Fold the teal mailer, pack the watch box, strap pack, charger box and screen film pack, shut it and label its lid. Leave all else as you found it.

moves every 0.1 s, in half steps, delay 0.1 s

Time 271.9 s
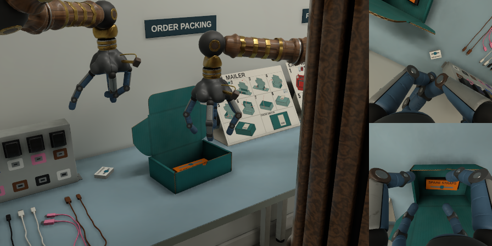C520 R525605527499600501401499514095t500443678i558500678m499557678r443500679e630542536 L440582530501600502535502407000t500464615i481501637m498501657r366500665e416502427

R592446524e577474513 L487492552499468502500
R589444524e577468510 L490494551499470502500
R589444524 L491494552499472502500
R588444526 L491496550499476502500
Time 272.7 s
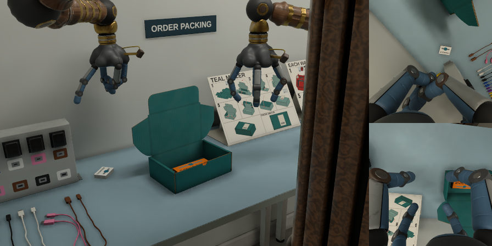C520 R560582538499600501401499514095t500443678i558500678m499557678r443500679e661531536 L435582550501600500566499425000t500464615i480501636m497501656r366500665e424501445

R581448527 L499500511
R573454525e564446501 Le503492511
R565460523e564416517
R549470516e548420520
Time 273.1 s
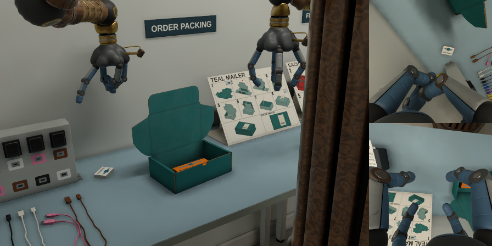C520 R577571544499600501401499514095t500443678i558500678m499557678r443500679e678522533 L435582553500600500569500427000t500464615i480501636m497501656r366500665e426500449

R522486505e520458513 L499498497
hold
hold
Li493499485m503512487
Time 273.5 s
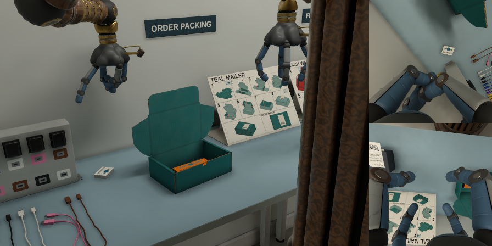C520 R582569546500600500401500514095t500443678i558500678m499557678r443500679e685512535 L435582554500600501568500427000t500464615i480501635m497501656r366500665e426500449

hold
L500498496
R498498495 L498498495
hold
hold
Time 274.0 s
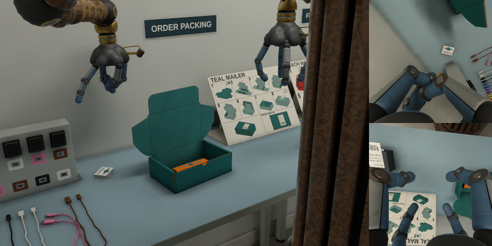C520 R582569545500600500401500514095t500443678i558500678m499557678r443500679e685512535 L434582553500600501568500427000t500464614i480501636m497501656r366500665e425500449

hold
R499502497 L499502497
R500510496e495512504 L500510496e504506509
R502520497e495524504 L500522496m503512487e504520509
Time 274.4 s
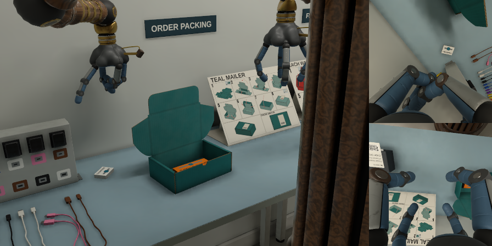C520 R581569545500600500401500514095t500443678i558500678m499557678r443500679e684512535 L434582553500600501568500427000t500464615i480501635m497501656r366500665e425500449

R501532498e495536504 L499532497e504534509
R499542497e496542503 L499542497500500500500e506542510
R499550497e495546502 L501548498e507546508
R499548497e496544503 L501546498e507546508
